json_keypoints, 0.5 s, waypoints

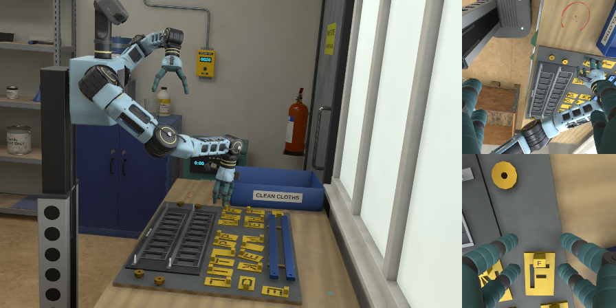R 520 -76 54, -9 3 -100, 36 93 -1, 41, tips 19 -29 131, 19 29 131, -19 29 131, -19 -29 131. L 302 141 444, -1 -34 -94, 100 0 -1, 112, tips 19 66 131, 19 -66 131, -19 -66 131, -19 66 131. Base. Camera 330 -1806 652, 12 97 -23, 99 -10 7
{"right": {"points": [531.5, -79.2, 173.7, 509.1, -104.2, 54.5, 531.3, -47.4, 54.0], "thumb": [18.6, -28.6, 131.0], "index": [18.6, 28.5, 131.3], "middle": [-18.6, 28.5, 131.3], "ring": [-18.6, -28.5, 131.3]}, "left": {"points": [302.7, 181.9, 557.1, 367.7, 140.4, 444.0, 236.0, 141.0, 444.8], "thumb": [18.6, 66.1, 131.0], "index": [18.6, -66.1, 131.1], "middle": [-18.6, -66.1, 131.0], "ring": [-18.6, 66.1, 131.0]}, "base": [0.0, 0.0, 0.000]}

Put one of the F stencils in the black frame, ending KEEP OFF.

{"right": {"points": [531.9, -80.8, 153.8, 510.8, -98.5, 34.5, 528.8, -53.7, 34.5], "thumb": [18.6, -23.7, 131.0], "index": [18.6, 23.8, 131.2], "middle": [-18.6, 23.8, 131.2], "ring": [-18.6, -23.8, 131.2]}, "left": {"points": [302.9, 181.8, 557.1, 367.8, 140.4, 444.0, 236.1, 141.0, 444.8]}}
